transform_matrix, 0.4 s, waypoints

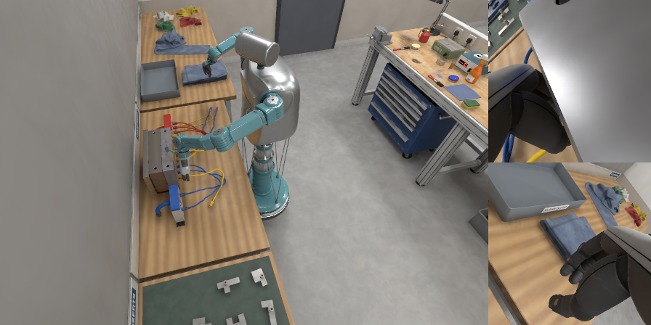R 274 -504 237, 0 0 -100, 35 -94 0, 28, tips 15 26 124, 21 68 125, 4 68 125. L 545 252 81, 7 -16 -99, 2 -99 16, 10, tips 15 -34 124, 21 -60 125, 5 -58 126. Base. Camera 427 1254 1305, -14 -63 -76, -97 24 -2
right matrix: 0.938 0.345 -0.003 0.274 0.345 -0.938 0.000 -0.504 -0.002 -0.001 -1.000 0.237; gripper: 0.028; thumb: 0.015 0.026 0.124; index: 0.021 0.068 0.125; middle: 0.004 0.068 0.125
left matrix: 0.998 0.022 0.065 0.545 0.032 -0.987 -0.156 0.252 0.061 0.158 -0.986 0.081; gripper: 0.010; thumb: 0.015 -0.034 0.124; index: 0.021 -0.060 0.125; middle: 0.005 -0.058 0.126
base: 0.000 0.000 0.000

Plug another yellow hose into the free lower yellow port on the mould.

right matrix: 0.937 0.348 -0.001 0.275 0.348 -0.937 -0.003 -0.504 -0.002 0.003 -1.000 0.237; index: 0.021 0.069 0.125
left matrix: 0.996 0.043 0.079 0.560 0.055 -0.986 -0.157 0.249 0.071 0.161 -0.984 0.083; gripper: 0.000; thumb: 0.020 -0.073 0.104; index: 0.020 -0.033 0.112; middle: 0.005 -0.044 0.119
